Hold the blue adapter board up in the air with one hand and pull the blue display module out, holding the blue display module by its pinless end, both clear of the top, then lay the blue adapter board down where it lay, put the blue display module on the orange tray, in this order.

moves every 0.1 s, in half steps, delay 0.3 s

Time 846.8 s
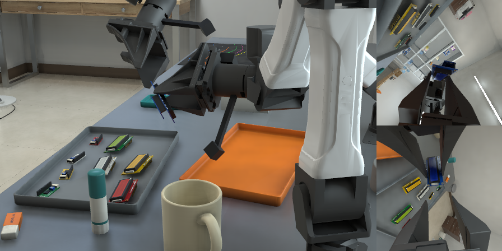C519 R481560479465562430477422442055 L489565469408505538473422444035

R516502480
R508498490500500500500
hold
hold
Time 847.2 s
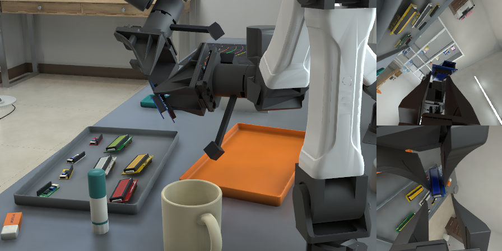C519 R485562474467563430473422443055 L489565469408505538473422444035

hold
R503500497
R503504495500500498500
R504510491
R506512489501500496500
R506514489
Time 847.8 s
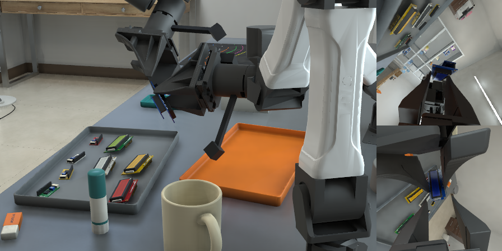C519 R486562473467563430473422443055 L489565469408505538473422444035

R504510491
hold
hold
hold
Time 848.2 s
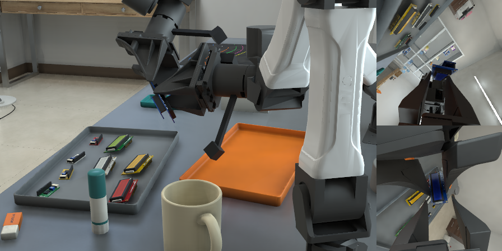C519 R487564471468564430471423443055 L489565469408505538473422444035

R500502498500500498460
R500500498500500498460
R501500496500500500460
R502502498502500500490
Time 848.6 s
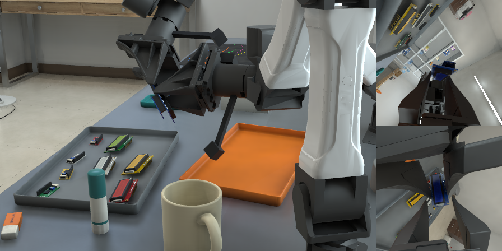C519 R487565471469564430471423443055 L489565469408505538473422444035

R500504500502502500490 L502496500502500502510
R500504500500502500490 L502496500502500502509
R500502500500500498500
hold
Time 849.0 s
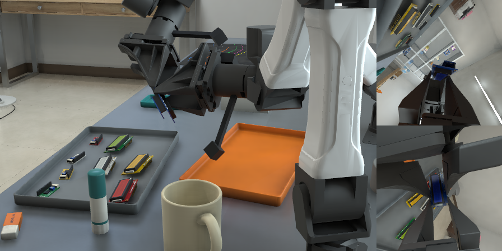C519 R487564471469564430471423443035 L489565469408505539472422444035

R501496496 L502498498500500500504
L507498496
L516498497
R500498500500500502500 L525496494498502500500
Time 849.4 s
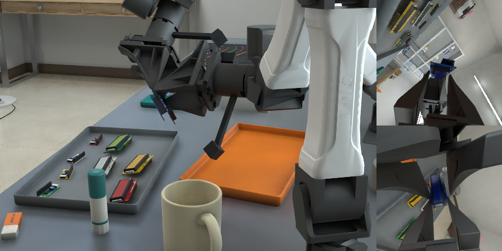C519 R487565471469564430470423443035 L489565469408504539473422443044

R500498500503496503500 L533494493496504501500
R504500501506490509500 L536496494490508500500
R509498502511482514500 L534500495482514502503
R511498504517474521500 L528502496472520502500
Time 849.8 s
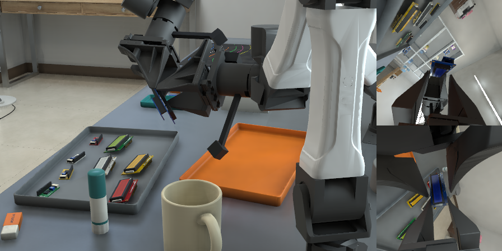C519 R487565471469564430470424443035 L491564469408504539472422444048

R513496505522468526500 L524506497466526503500
R516496507524464527500 L522506497464528502500
R515500505524462527500 L522510497462528502500
R515502505524464527500 L522514495461526500500
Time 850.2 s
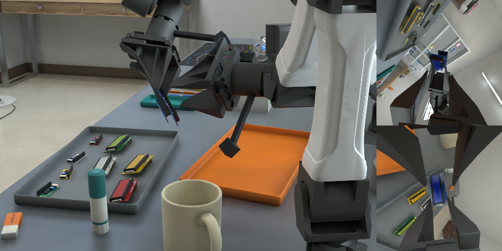C519 R488565472471567432482426435035 L497564469412508547469417455051

R516504507524464527500 L521520491459524499500
R518504508524464527500 L520524488458522497500
R520500508522464528500 L519524486460520496500
R520494508522464528500 L516520490467514499500
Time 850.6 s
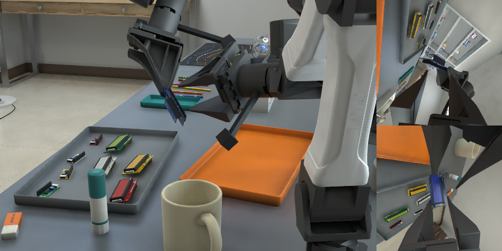C519 R492565473474573437512437423035 L501565469421519558464408482051

R520492506522466526500 L513516495476508501500
R517490504517474521500 L509512502486502503500
R515494503511482514500 L505510505495498505500
R508494500506490509500 L503508503
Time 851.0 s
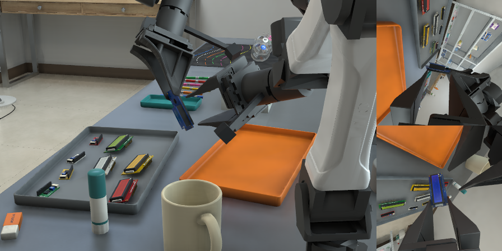C519 R495567475476578443540454421035 L505570466429536561462408510051

hold
hold
hold
L494506501
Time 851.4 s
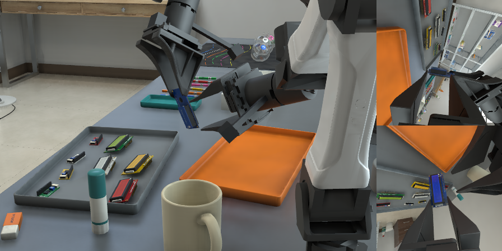C519 R497567476475581446554466423035 L506572466428538559464408515051

L488510503
L485512507500502498500
L483510508502502498500
R500492500 L485506507
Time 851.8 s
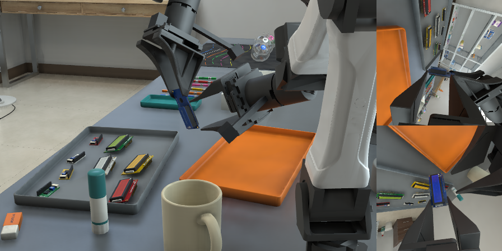C519 R498567476476581447555466424035 L505572467428537559464408515051

L491504508
L495504507
hold
hold
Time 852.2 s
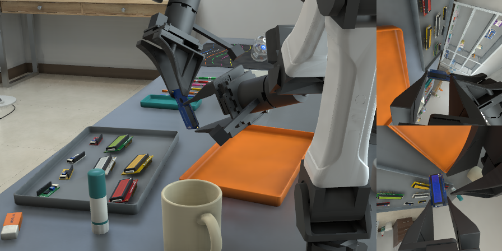C519 R497567476476581447555466423035 L503574468429538559464408515051

hold
L495498507
L492498510
L491500514502500500500
L491500514
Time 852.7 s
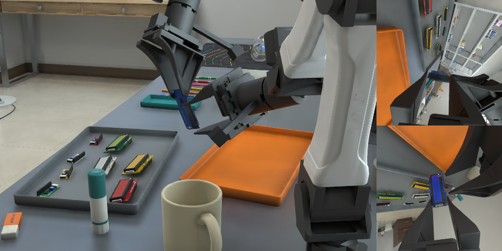C519 R498567476476581447555466423035 L502575468429538559463408515051

L492500512502500500500
hold
L499498504
hold
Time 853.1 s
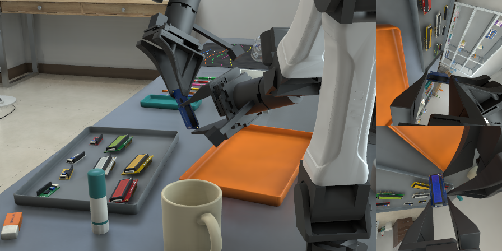C519 R498567476476581447555466423035 L501575470429538559463408515051

L498498502502500502460
L498498502502500502460
L497498503502500500460
L498498502
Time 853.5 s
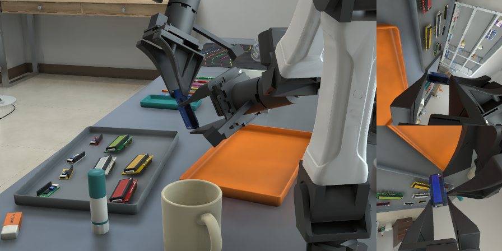C519 R498567476476581447555466423035 L501575470429538559463408515049

R502492500 L500498502500500500500
R507494503500500500500 L497500497500496500500
R516496507501500496500 L491502486498492500500
R531498512504500489500 L487504476494488501500
R547500520506502482500 L482508463492482502500
R559502526509502477500 L477512452490478500500
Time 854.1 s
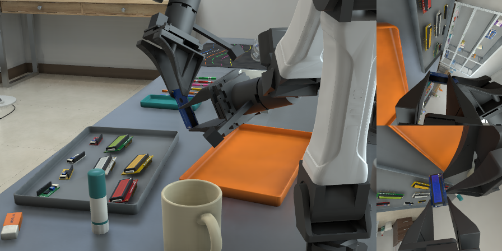C519 R497567476475581447555466423035 L500575470429538559463408514041

R566504529511500473500 L474514444490474500500
R566504529 L471516443489472498500
R566504531 L470518445491472496500
hold
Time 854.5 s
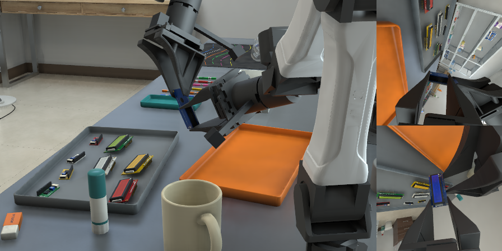C519 R498567477475581447554466423035 L501575470429538559461409512041

L467518444483476506500
R566504529510502471500 L465516444478478513500
L465516444473480518500
R568502530 L465516444468482523500
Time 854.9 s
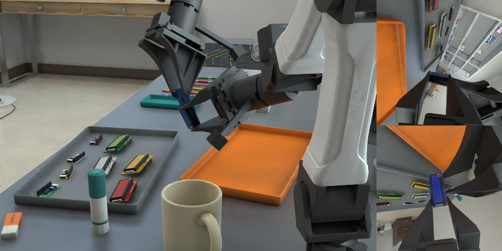C519 R499567477476581447555466424035 L501575470429540558456410508041

L467516444467484526500
R570504530 L470516445466484524500
L472518445469482519500
R569504528
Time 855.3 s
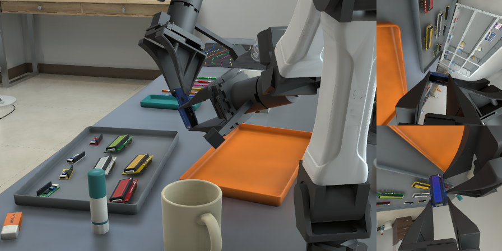C519 R499567477475581447555467424035 L500575470428537558463408513041

L474518444478480511500
hold
hold
hold
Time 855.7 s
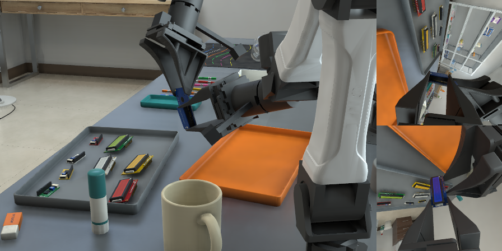C519 R499567478475581447555467424035 L500575470427536558469407518041

hold
L473520442
R569504526510504469500
hold
L471518443477478509500
L472518445474480514500
R569504526 L472516445471482519500
L474516446468484521500
L474516448468484521500
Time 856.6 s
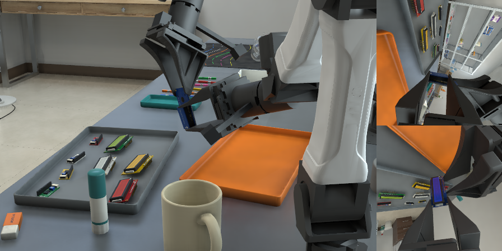C519 R499567478476581447555467423035 L499575470427536558470407520041

R565504525510502471500 L475516450472484520500
L477516450475484516500
L477516450478482513500
hold
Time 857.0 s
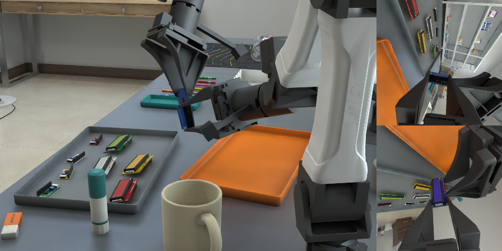C519 R500567478476582447555466423035 L499575469425533557478406527041

L475516450481480508500
hold
hold
R560500524
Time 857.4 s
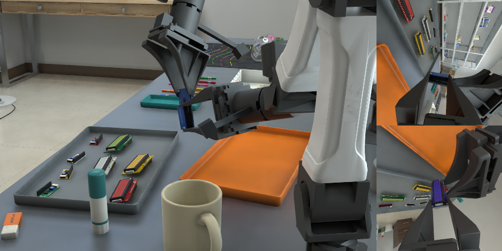C519 R501568478477582448554466423035 L499575469425532558483406530041

R560500524509502474500 L474518448483478506500
R563502525 L474518446
R563502525510504471500 L474518444481476506500
R565502527 L473518442
R567502526510502471500 L473518442477476509500
L473518442474480514500
L471518443471482519500
L472518445470482521500
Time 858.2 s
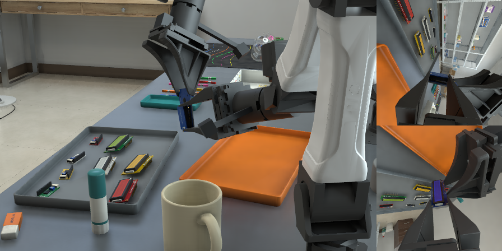C519 R501568478477583448554466423035 L499575469425532558483406530041

L472518447470482521500
R561502526 L474520446471482517500
R559502526509502474500 L476520446474482514500
hold
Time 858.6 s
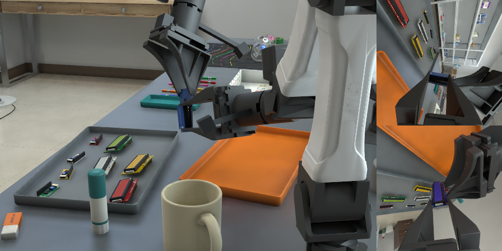C519 R501568478478583448553466423035 L499574468424529557492407536041

R556500525
L474524448481478506500
hold
hold
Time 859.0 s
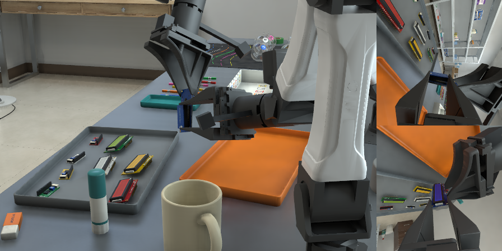C519 R502568479479583448553465423035 L499574468423528558497408540041

R547500520507502478500 L480520453482480504500
R541500518506502482500 L483518461486484503500
R527498513503500487500 L488514474490488502500
R514500507503500493500 L495510487494494501500
R507498505501500496500 L499506494496496501500
R500498502502502498500 L502504500498498500500
R500498500 L500504500498498500500
